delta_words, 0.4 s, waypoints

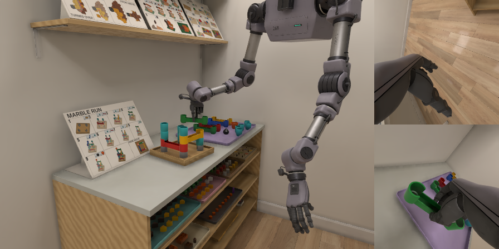R 43 354 1566, 0 100 0, 16 0 99, 22, tips 15 29 124, 22 66 125, 5 66 125, -11 40 58, -27 38 54. L 429 562 843, 53 84 -12, 64 -31 70, 96, tips 15 12 123, 26 -105 124, 5 -106 125, -16 -106 122, -40 -102 103. Base. Camera 1224, 0 24 97, 100 0 0

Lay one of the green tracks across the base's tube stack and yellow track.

R left 7 up 22 near 45 ccw 29 close 15t502519494i499490497m500490496r500501499l500501499 L right 0 B500500500
